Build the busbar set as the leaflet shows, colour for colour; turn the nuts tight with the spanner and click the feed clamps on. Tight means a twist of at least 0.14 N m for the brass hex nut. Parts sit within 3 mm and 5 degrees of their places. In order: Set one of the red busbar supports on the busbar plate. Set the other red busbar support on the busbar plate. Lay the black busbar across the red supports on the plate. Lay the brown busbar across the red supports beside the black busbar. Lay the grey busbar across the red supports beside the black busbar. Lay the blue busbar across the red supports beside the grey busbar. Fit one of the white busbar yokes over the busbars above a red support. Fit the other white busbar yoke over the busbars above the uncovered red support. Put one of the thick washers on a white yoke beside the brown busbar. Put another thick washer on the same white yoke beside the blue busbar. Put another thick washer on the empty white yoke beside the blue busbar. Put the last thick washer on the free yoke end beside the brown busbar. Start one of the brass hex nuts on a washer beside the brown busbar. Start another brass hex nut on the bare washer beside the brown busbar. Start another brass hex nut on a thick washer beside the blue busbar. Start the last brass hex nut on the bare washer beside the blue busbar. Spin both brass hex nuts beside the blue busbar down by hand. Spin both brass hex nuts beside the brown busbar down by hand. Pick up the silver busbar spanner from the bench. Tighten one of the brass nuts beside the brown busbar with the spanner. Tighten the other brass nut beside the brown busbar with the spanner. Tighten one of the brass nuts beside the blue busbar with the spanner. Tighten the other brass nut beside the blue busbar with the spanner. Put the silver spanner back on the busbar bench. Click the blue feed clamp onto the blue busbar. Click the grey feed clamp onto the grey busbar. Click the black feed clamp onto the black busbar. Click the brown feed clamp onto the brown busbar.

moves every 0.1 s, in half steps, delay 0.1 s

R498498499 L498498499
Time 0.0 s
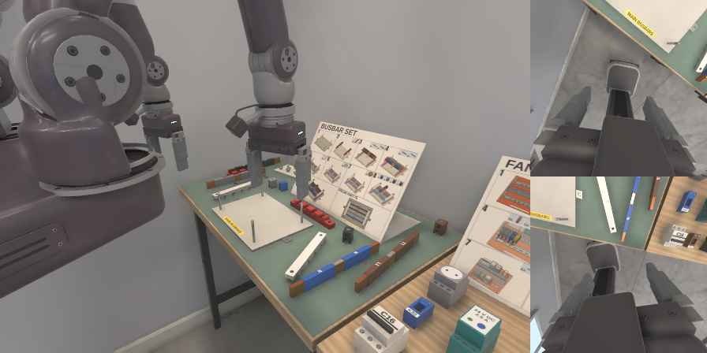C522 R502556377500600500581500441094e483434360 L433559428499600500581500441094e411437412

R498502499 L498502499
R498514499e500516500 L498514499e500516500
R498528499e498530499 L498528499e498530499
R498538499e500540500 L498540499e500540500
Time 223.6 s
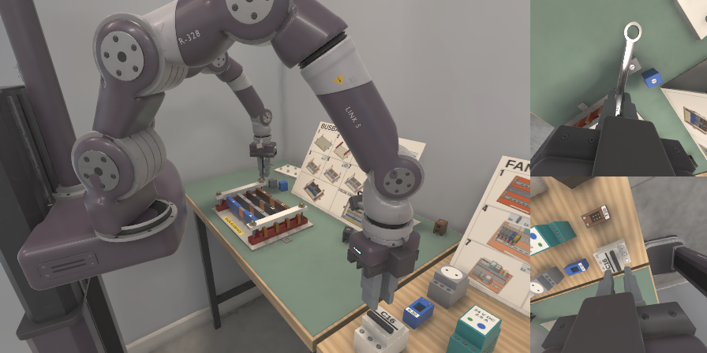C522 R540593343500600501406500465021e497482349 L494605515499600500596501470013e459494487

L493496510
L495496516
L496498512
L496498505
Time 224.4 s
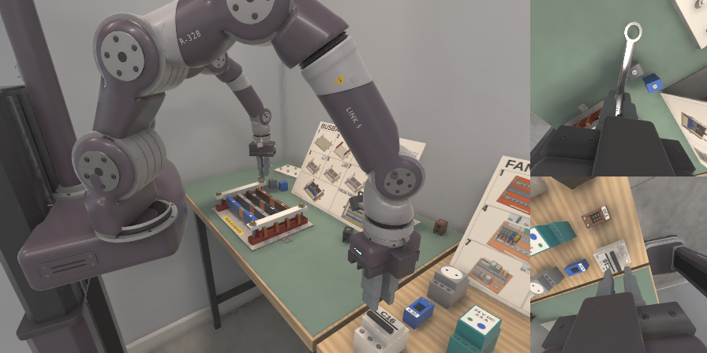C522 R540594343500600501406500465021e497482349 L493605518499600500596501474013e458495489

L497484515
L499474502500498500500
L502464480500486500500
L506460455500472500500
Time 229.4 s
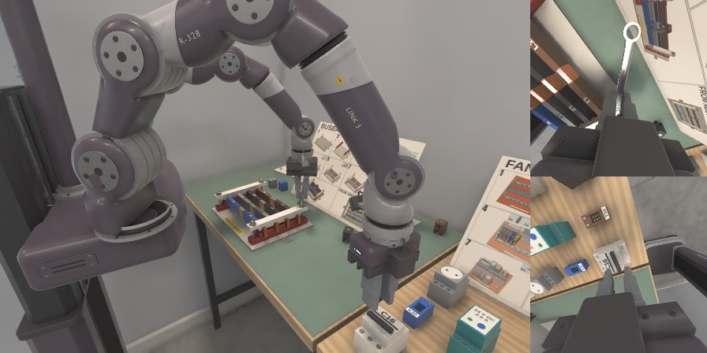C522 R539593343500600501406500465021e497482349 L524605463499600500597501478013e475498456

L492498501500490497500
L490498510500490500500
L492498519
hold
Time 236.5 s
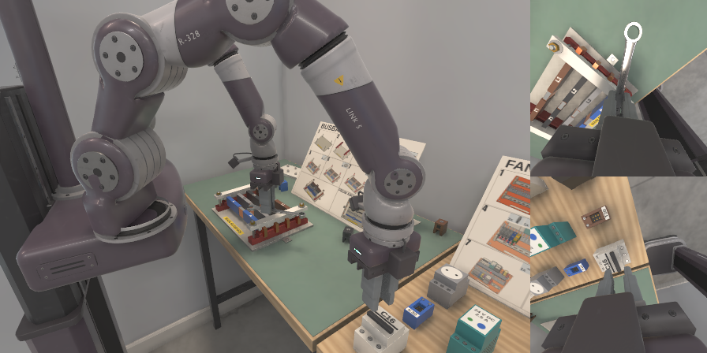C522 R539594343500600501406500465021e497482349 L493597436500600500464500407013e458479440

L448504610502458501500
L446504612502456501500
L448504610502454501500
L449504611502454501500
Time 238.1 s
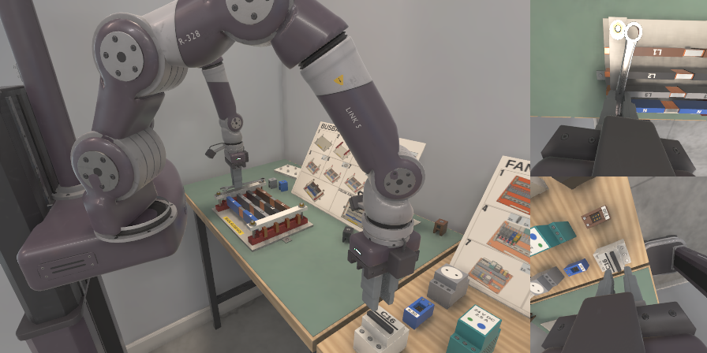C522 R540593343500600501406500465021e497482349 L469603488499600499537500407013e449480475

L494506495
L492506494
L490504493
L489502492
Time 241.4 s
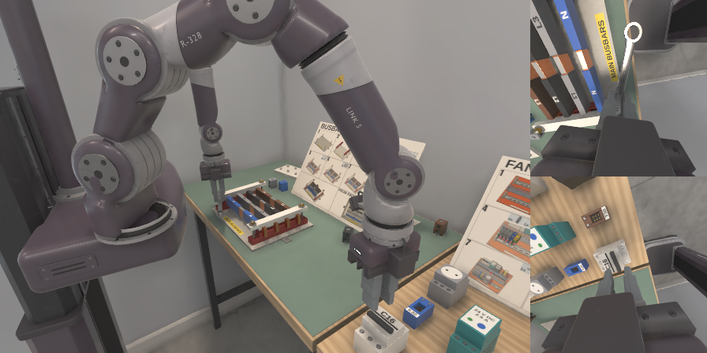C522 R539593343500600501406500465021e497482349 L455605466500600500401500487013e445478462

hold
L500498500500494500500
L503498500498488499500
Re500502500 L506498492e516498499
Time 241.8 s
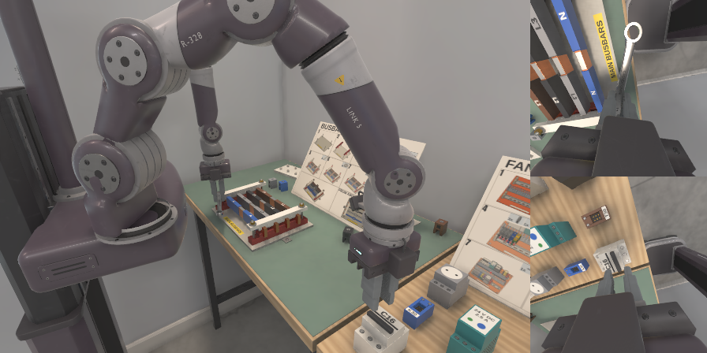C522 R540593343500600501406500465021e497482349 L455604466499600500401499484013e446478462

L506498485e518498496
L504498488e512500494
L501498496499498502500e502500497
hold
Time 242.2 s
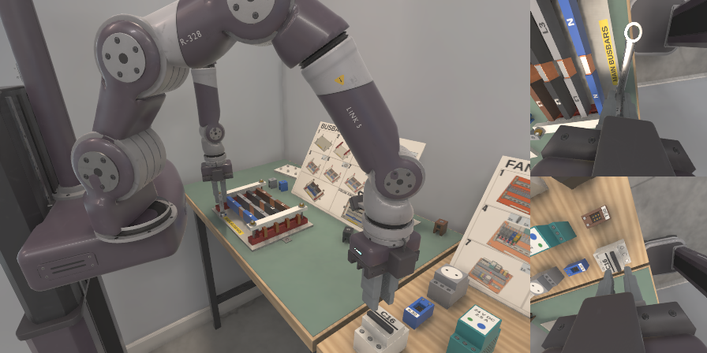C522 R540594343500600501406500465021e497481349 L457604464499600500402499482013e449477461

hold
hold
L500496493501502498500
L502494487
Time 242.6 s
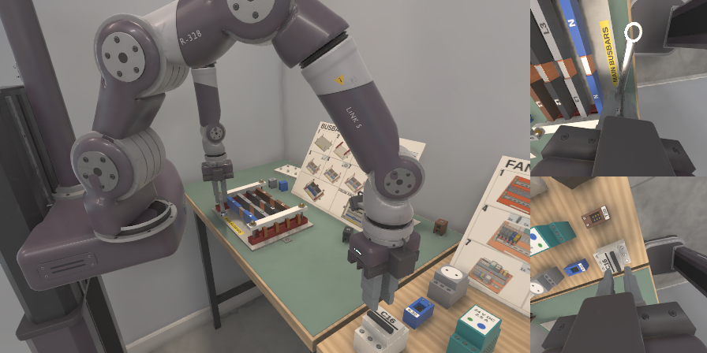C522 R539593343500600501406500465021e497481349 L457604464499600500402499482013e449477461

L503484490500502500500
L501474498500498500500e476480492
L502464514500478500500
L505460531500454500500
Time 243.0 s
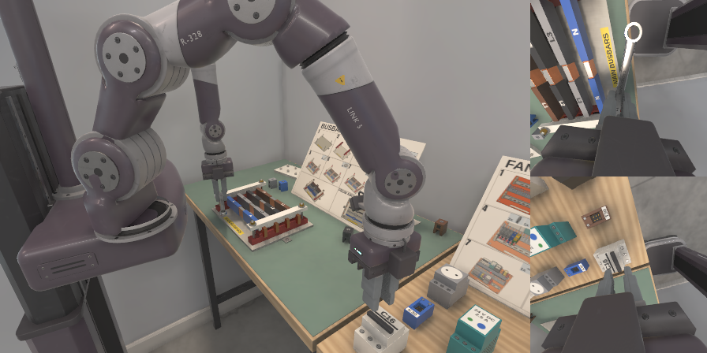C522 R540594343500600501406500465021e497482349 L458599463500600500403500476013e445473459

L512476545500428500500
L516494556500408500500
L517500562500400500500
L514502562500396500500
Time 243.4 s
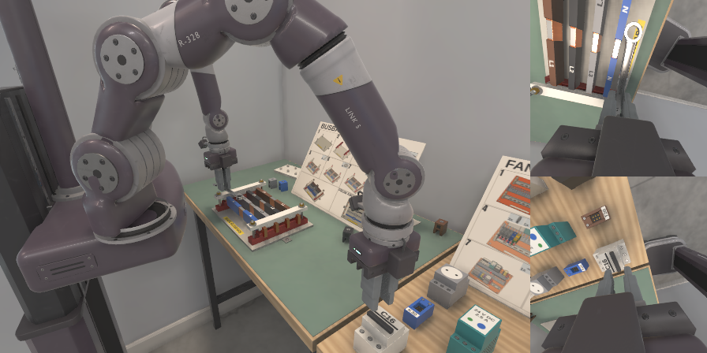C522 R540594343500600501406500465021e497482349 L462596475500600499438499422013e443472466

L514502562500396500500
L516500563501396498500
L516502563501396498500
L517502562500398500500
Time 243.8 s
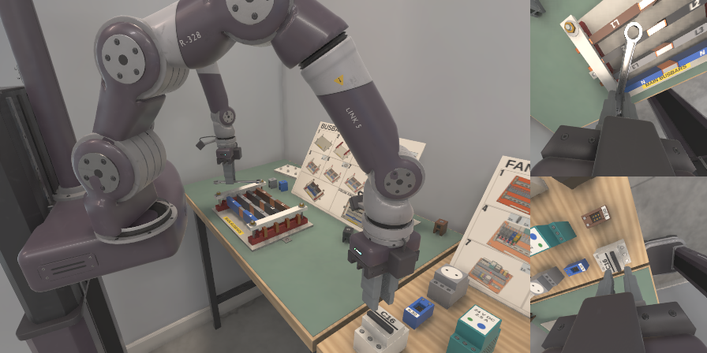C522 R539593343500600501406500465021e497482349 L465597488500600499513499401013e444474474

L515502561500398500500
L515502561500398500500
L515502561500396500500
L515500561502398501500
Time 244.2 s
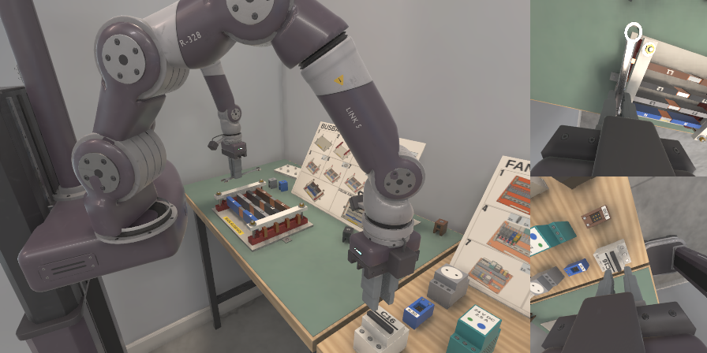C522 R540593343500600501406500465021e497482349 L469598500500600499573499432013e445478481

L517500562502398501500
L517502559501398498500
L515502561501396498500
L515506561501396498500
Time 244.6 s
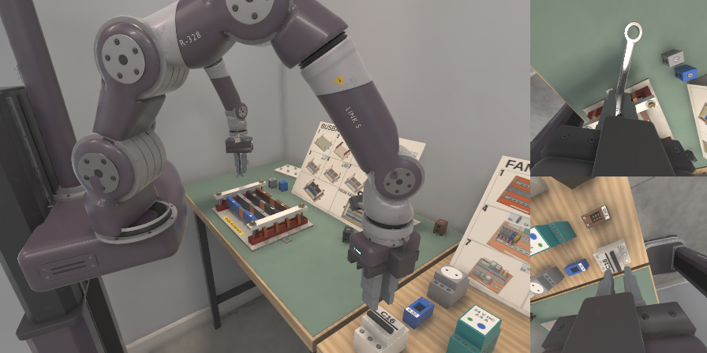C522 R540593343500600501406500465021e497482349 L473599514500600499600500505013e447483488

L515514561501398498500
L515524561500398500500
L517530559500400500500
L517532559503400500500
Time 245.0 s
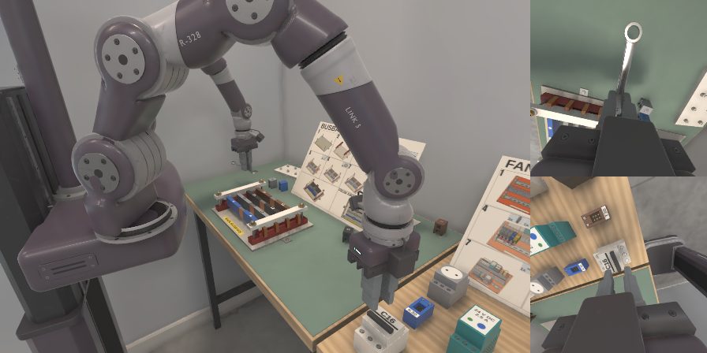C522 R539593343500600501406500465021e497482349 L477603527500600498567502574013e449492496

L517536559503398500500
L517538559501398498500
L515540555501402498500
L513540551503412500500
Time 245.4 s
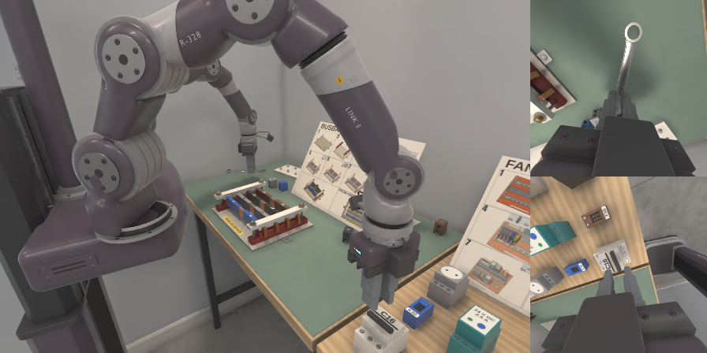C522 R539593343500600501406500465021e497482349 L481611540500600498495502600013e451505504

L510540537502434501500
L506538522501458498500
L503528510501480498500
L500516503
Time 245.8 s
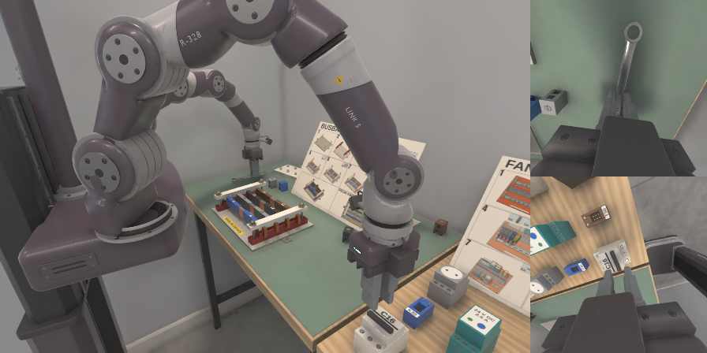C522 R540593343500600501406500465021e497482349 L483621548500600499453501588013e452516508

L498510499
L500510497
hold
hold
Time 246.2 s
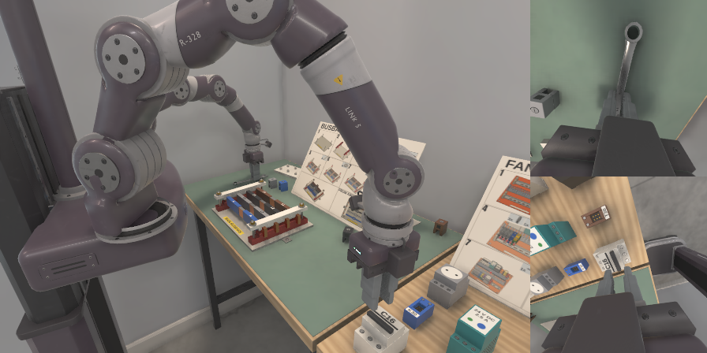C522 R539593343500600501406500465021e497482349 L483624548500600499452501588013e452518508

L497498498
L497498498
hold
hold
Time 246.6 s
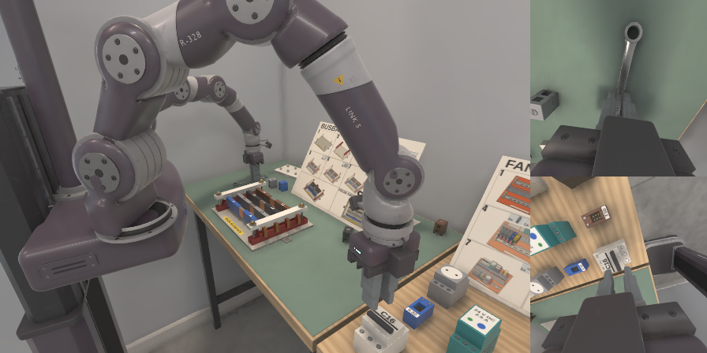C522 R539593343500600501406500465021e497482349 L483624548500600499452501588013e452518508

hold
L500496497
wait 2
L498498499
hold
L498494499
L498486499
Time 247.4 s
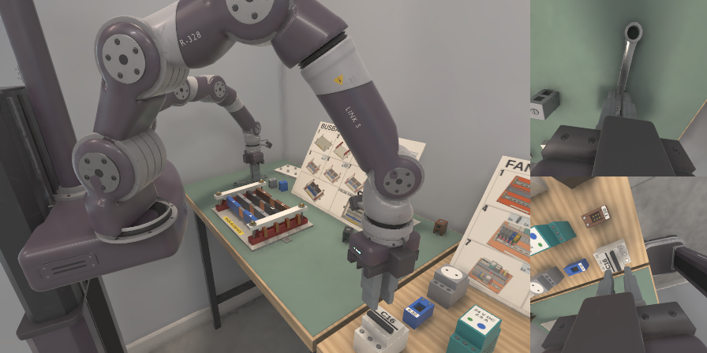C522 R539593343500600501406500465021e497482349 L483623548500600499452501588013e452518508

L496470492500512500500
L492448477500532500500
L486440461500558500500
L480446446500580500500
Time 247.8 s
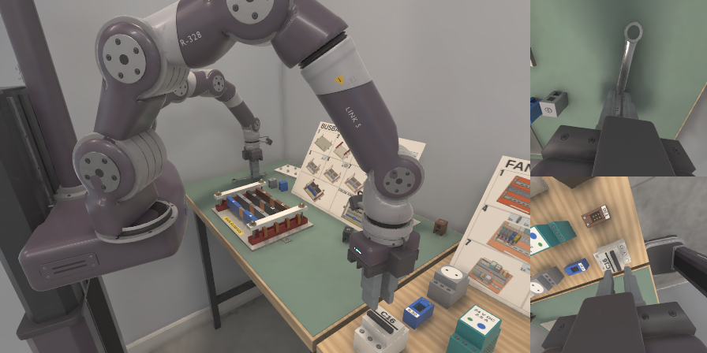C522 R539593343500600501406500465021e497482349 L482614544500600500475500597013e451507504

L478456438500592500500
L478460435499596502500
L478462435499598502500
L478462435500598500500
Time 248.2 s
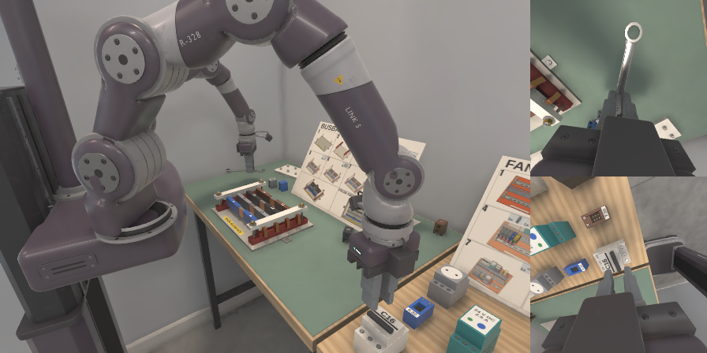C522 R539593343500600501406500465021e497482349 L477605530500600500545500589013e449493497

L478464435500598500500
L477472436499598502500
L478482435499600502500
L476492434499600502500
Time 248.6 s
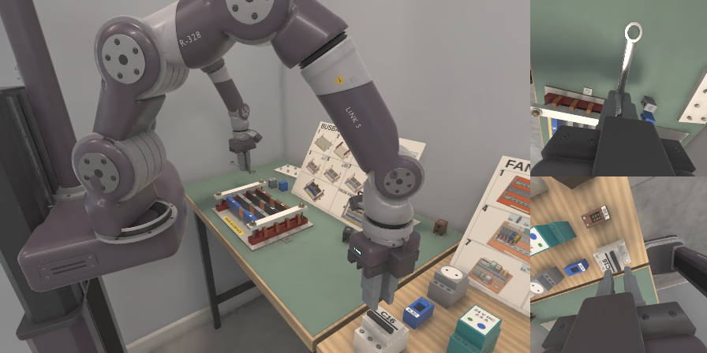C522 R539593343500600501406500465021e497482349 L473599516501600500594499534013e446483488

L476500434499600502500
L478502435500598500500
L478502435500598500500
L477502439500592500500
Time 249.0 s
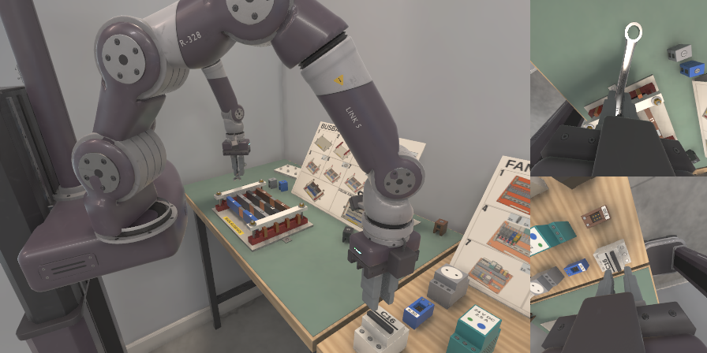C522 R540593343500600501406500465021e497482349 L469599503500600500595500469013e445479481

L480508449500578500500
Re500502500 L487518466499554502500e515506496
L491518481499530502500
L496508492500512500500
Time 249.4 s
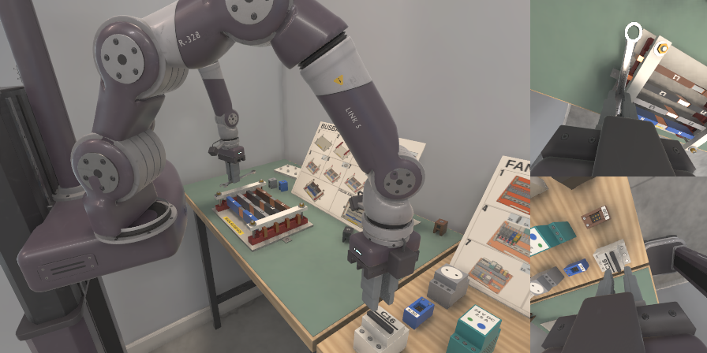C522 R540593343500600501406500465021e497482349 L465603493500600499566500425013e447479479

L498500499
hold
hold
hold
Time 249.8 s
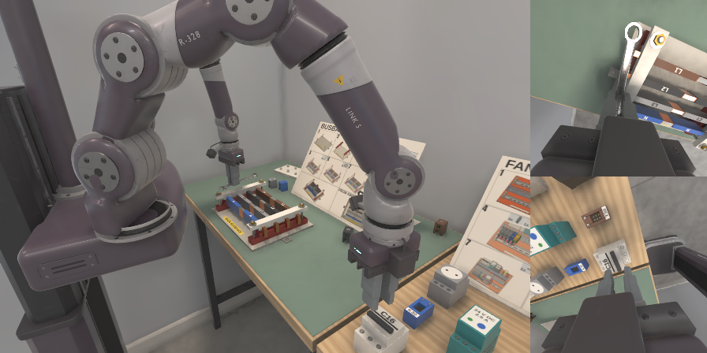C522 R539593343500600501406500465021e496482349 L465603493500600500565500424013e447479479

hold
L497500500
hold
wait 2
L497502498500498500500
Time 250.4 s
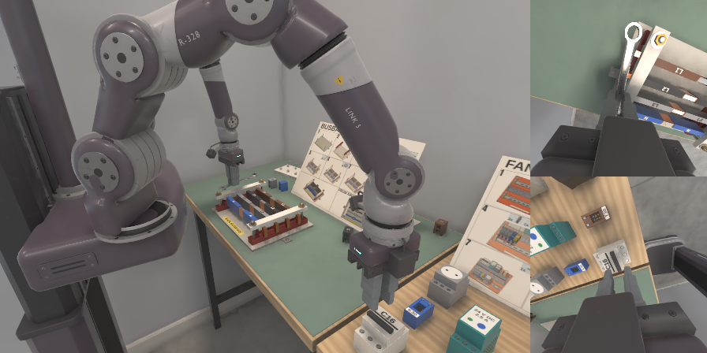C522 R540593343500600501406500465021e497482349 L465603493500600500565500424013e447479479

L494506495500496500500
L493506493
L491504491
L491502489
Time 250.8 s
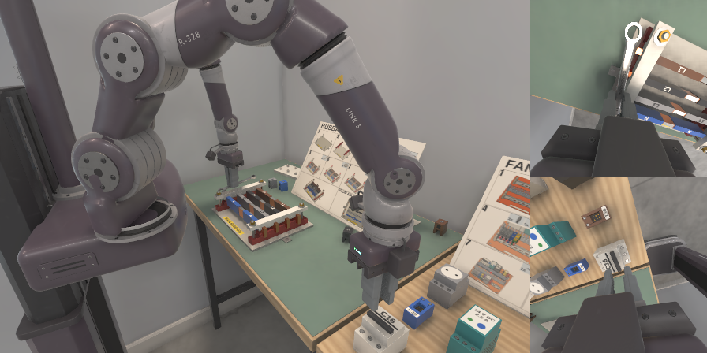C522 R540593343500600501406500465021e497482349 L464605492500600500566500425013e447480479

L491500489
L490500490
hold
hold
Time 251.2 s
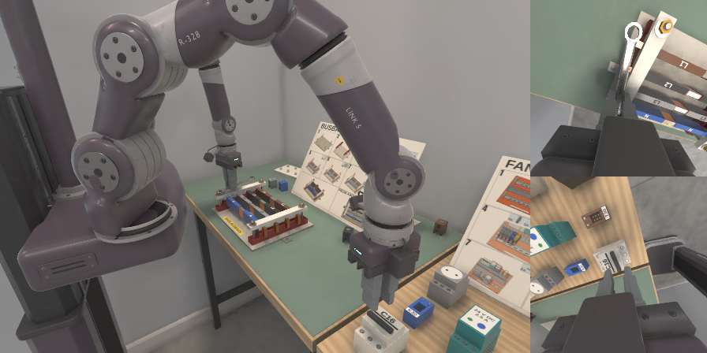C522 R540593343500600501406500465021e497482349 L463605490500600499566500425013e447480478

hold
L495498496
L493498490500504500500
L500498483500526500500
L510498480500548500500
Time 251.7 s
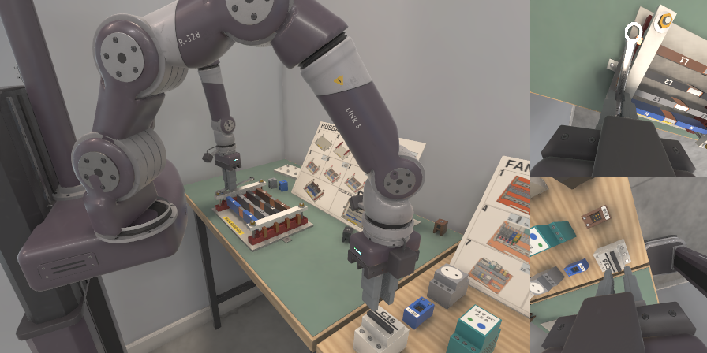C522 R540593343500600501406500465021e497482349 L463605487500600500556500417013e448480477

L511498478500558500500
L509498477500556500500
L503498485498536499500
hold
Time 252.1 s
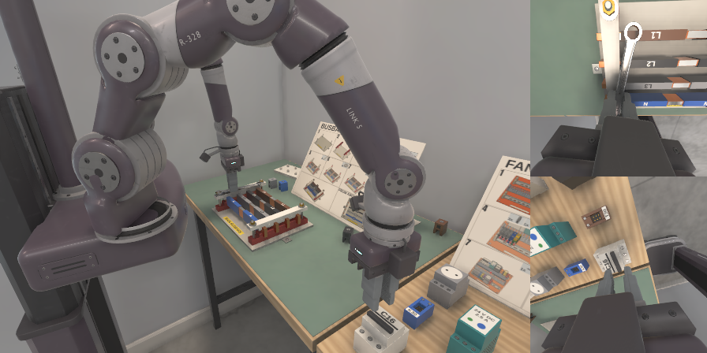C522 R540594343500600501406500465021e496482349 L465605484500600500528500404013e449480474

hold
L497498500500502500500
hold
hold
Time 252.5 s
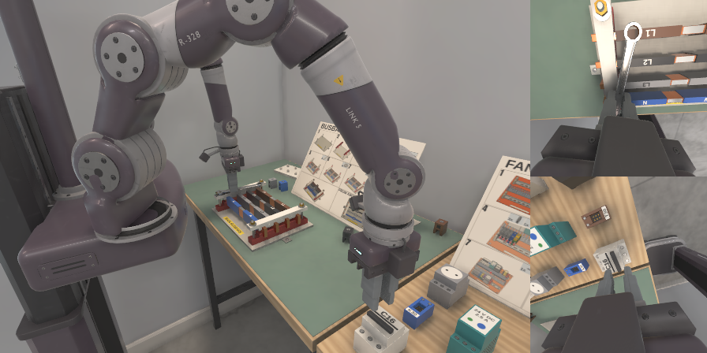C522 R540594343500600501406500465021e496482349 L465605484500600500528500404013e449480474

L498498503500494500500
L497498508500488500500
L505498511500490500500
L511498513
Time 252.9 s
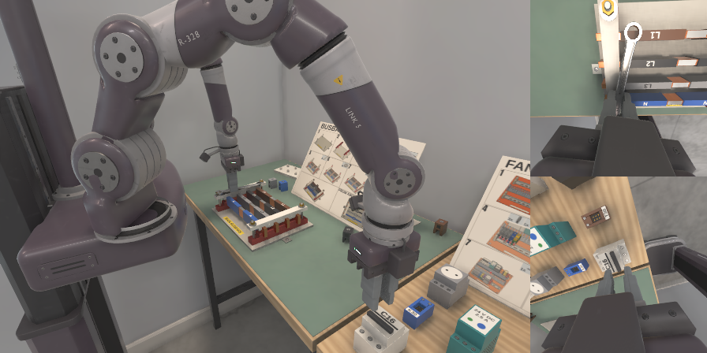C522 R539593343500600501406500465021e497482349 L466605485499600500533500406013e449480475

L509498509
L502498504501500498500
hold
hold
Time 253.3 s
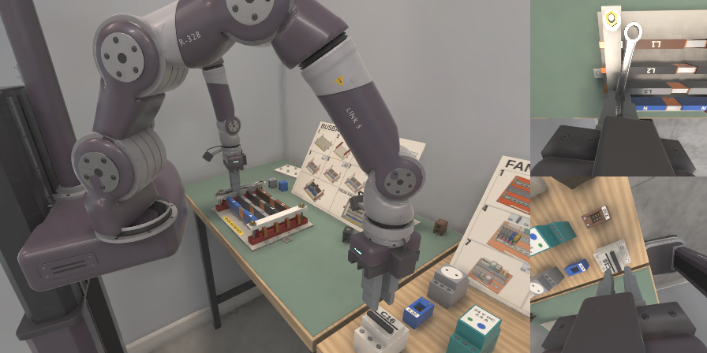C522 R540594343500600501406500465021e497482349 L467605486500600500534500406013e450480475

hold
L504498505
L511494508499502502500
L507484507
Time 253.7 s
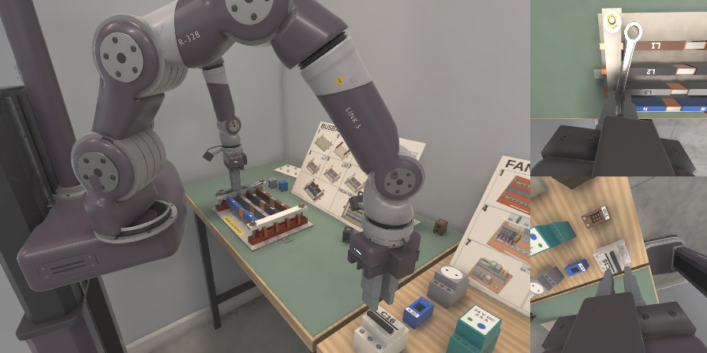C522 R540593343500600501406500465021e497482349 L469604487499600499533500405013e450480475

L501474506500496500500
L502464514500478500500
L503462527500456500500
L510476544500430500500
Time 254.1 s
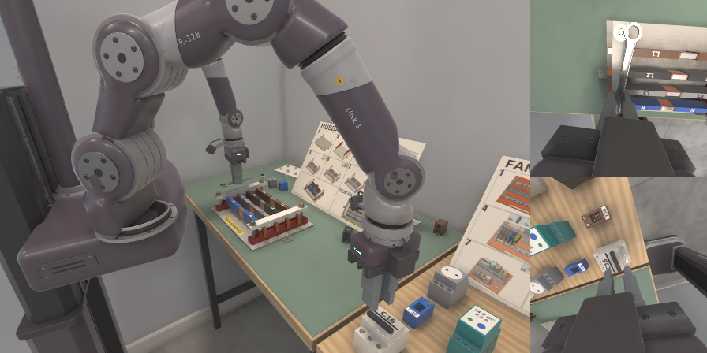C522 R539593343500600501406500465021e497482349 L470597492499600499555500417013e447476475

L512494558500412500500
L513500564501404498500
L513502564501402498500
L513502564500400500500
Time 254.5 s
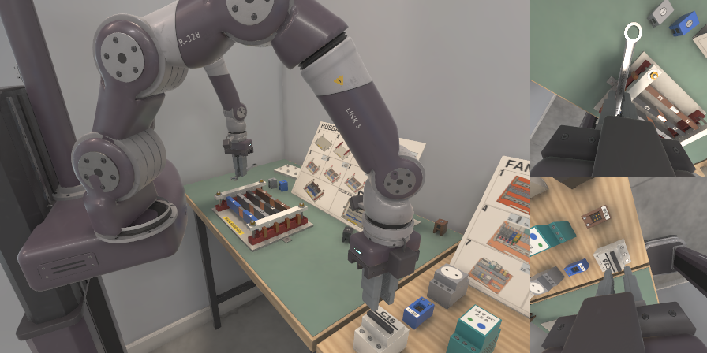C522 R540593343500600501406500465021e497482349 L473597504500600499594500467013e447479482

L512500563500402500500
L512502563503402500500
L512506563502400501500
L513516561502402501500
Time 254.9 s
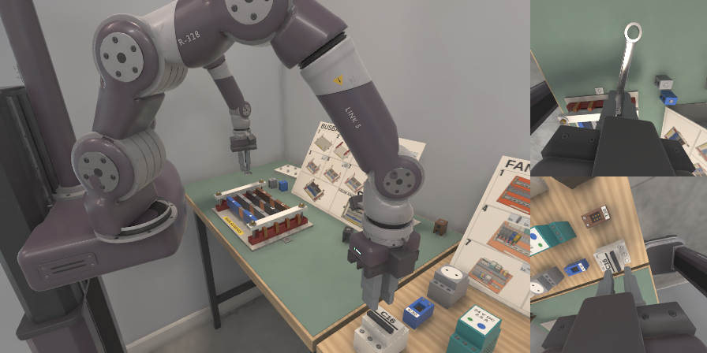C522 R539593343500600501406500465021e496482349 L476599520499600498587502550013e448484489

L514526562503402500500
L514534562503402500500
L513538561501404498500
L512540558501404498500
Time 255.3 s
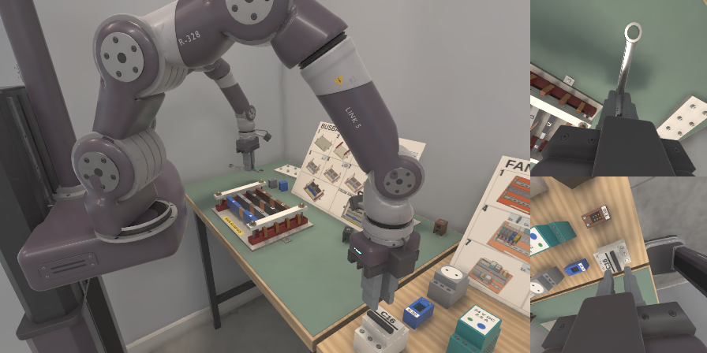C522 R540593343500600501406500465021e496482349 L480607533499600498529502596013e450495498

L513540561503404500500
L512540558503406500500
L511542553503414500500
L507540537503438500500
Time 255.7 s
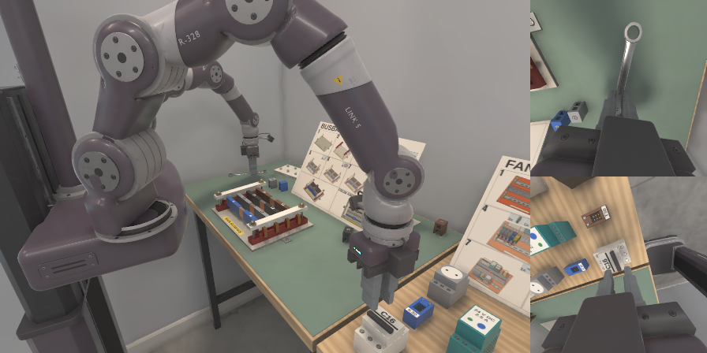C522 R539593343500600501406500465021e496482349 L483617546499600499463501593013e452510506

L505536521503464500500
L503526510501482498500
L502514501
L500510497
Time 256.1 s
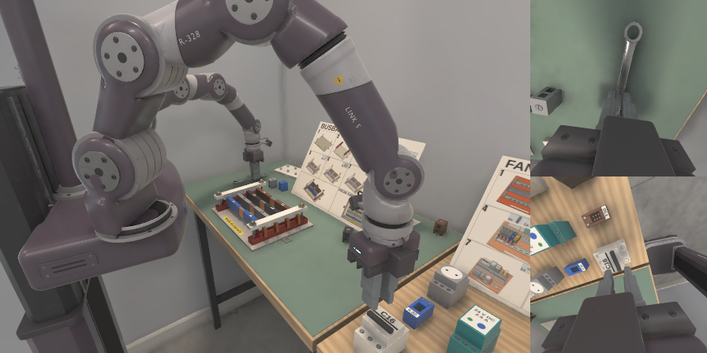C522 R539593343500600501406500465021e496482349 L483622548500600499452501588013e452517508

L497510498
L497506498
hold
hold
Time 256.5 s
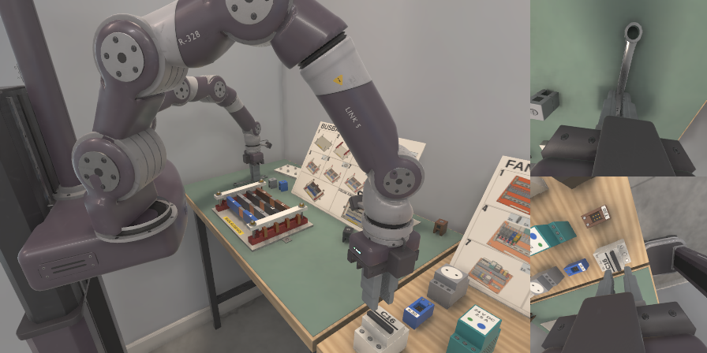C522 R539593343500600501406500465021e496482349 L483624548500600499452501588013e452518508

hold
hold
L500498497
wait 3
L498498499500500500511
hold
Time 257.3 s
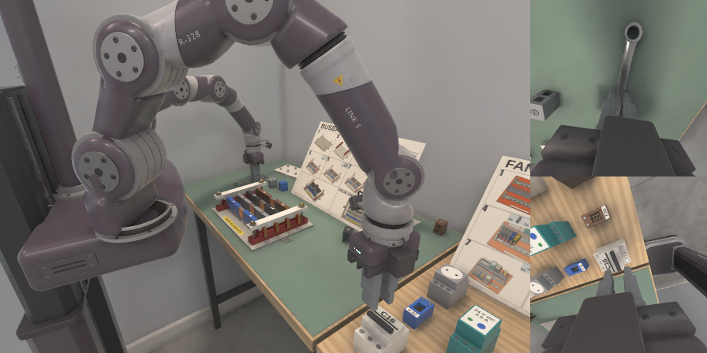C522 R539593343500600501406500465021e496482349 L483624548500600499452501588013e452518508

hold
hold
L498492499
L498478499
L505462494500510500522
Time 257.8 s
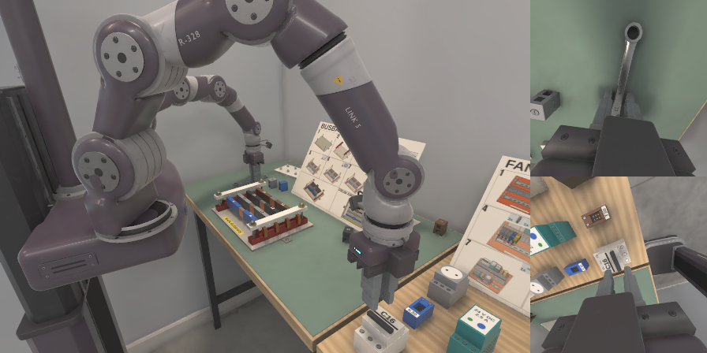C522 R539593343500600501406500465021e496482349 L483623548500600499452501588024e452516507

L515448483500530500500
L527448470500554500500
L540458458500576500500
L548470451500588500500
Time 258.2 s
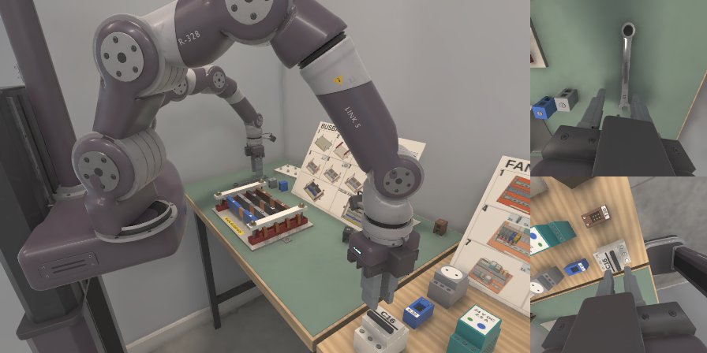C522 R539593343500600501406500465021e496482349 L488613543500600499481501598046e455508502

L549480449500590500500
L549484449500592500500
L549488449498592499500
L548490451498590499500
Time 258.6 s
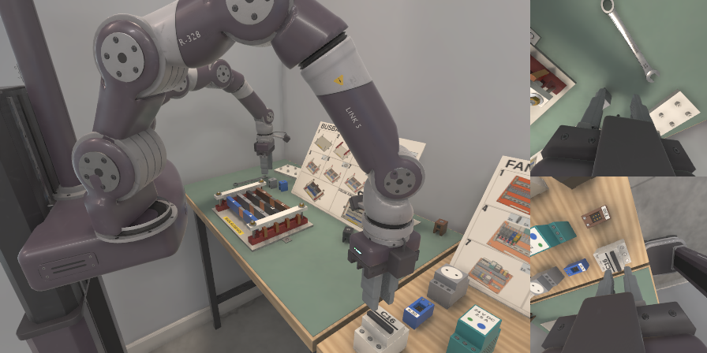C522 R540593343500600501406500465021e496482349 L499608532499600500549500587046e461505495

L546492454500588500500
L537500463500572500500
L524510473498548499500
L512514484498528499500
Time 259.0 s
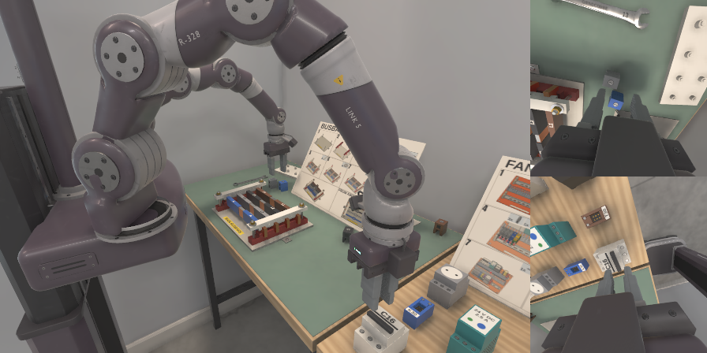C522 R540594343500600501406500465021e496482349 L509608523499600500590501544046e466507491

L505506494
L498500499500502500500
hold
hold
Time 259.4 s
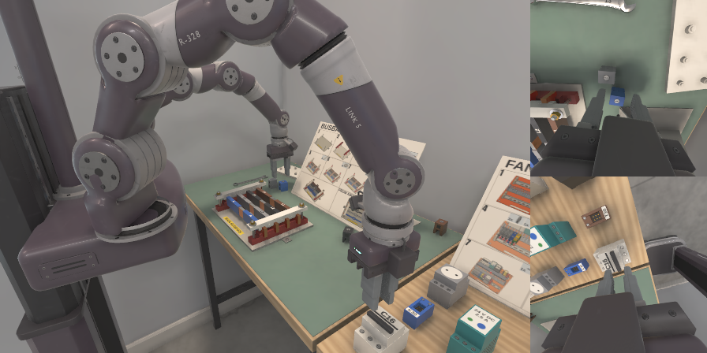C522 R539593343500600501406500465021e496482349 L510610522499600499593501536046e467508490

L498498499
L500500497
L503502490
L506506482
L507512480501498498500
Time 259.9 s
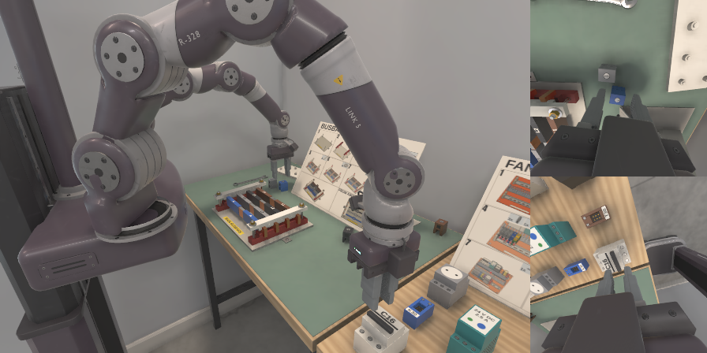C522 R539593343500600501406500465021e496482349 L511611520499600499593501536046e467508489

L506518482
L503522490
L498524496
L498522499
